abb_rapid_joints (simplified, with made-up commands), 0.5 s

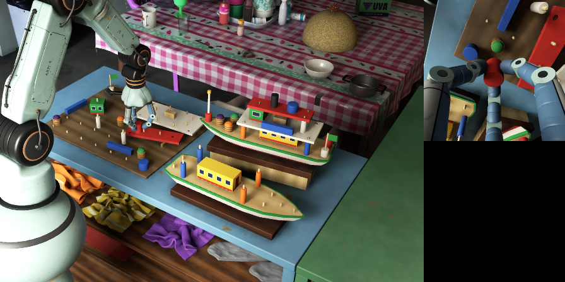R joints 4 18 120 2 37 -5, 407 -24 141, 0 1 -100, 100 0 0, 20, tips 0 -18 146, 15 9 146, -17 9 146. Torso joints 310. Base. Camera -726 -1010 1124, 70 43 -57, 54 -84 3
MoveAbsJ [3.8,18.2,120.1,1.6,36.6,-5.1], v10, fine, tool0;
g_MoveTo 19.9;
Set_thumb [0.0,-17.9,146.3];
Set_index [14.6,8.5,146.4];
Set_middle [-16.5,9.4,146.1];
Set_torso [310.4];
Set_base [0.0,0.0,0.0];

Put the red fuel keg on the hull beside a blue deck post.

MoveAbsJ [20.9,18.9,120.6,3.3,36.1,-23.6], v300, fine, tool0;
g_MoveTo 5.1;
Set_thumb [0.0,-9.7,143.0];
Set_index [4.6,1.6,141.4];
Set_middle [-5.7,4.0,141.0];
